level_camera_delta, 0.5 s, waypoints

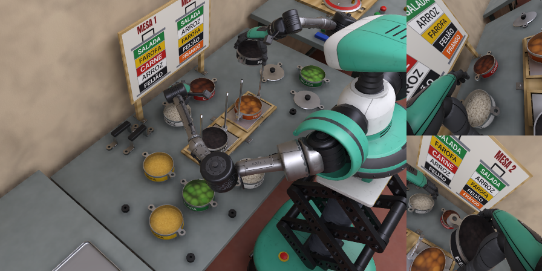R 178 925 1165, -9 99 5, -77 -11 63, 96, tips 16 -10 123, 21 112 120, 4 109 125, -13 107 121, -28 105 102. L -64 1092 1068, 2 100 9, -4 9 -100, 96, tips 15 31 112, 21 -124 112, 4 -125 113, -12 -125 110, -29 -121 89. Base. Camera 1201, 0 76 65, 100 0 0

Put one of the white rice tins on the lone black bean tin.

R507508459499499499496t496509501i499492503m502488501r501493502l500500500 L469538532500544502500t500500500i500500500m500499500r500500500l500500500 B500500500
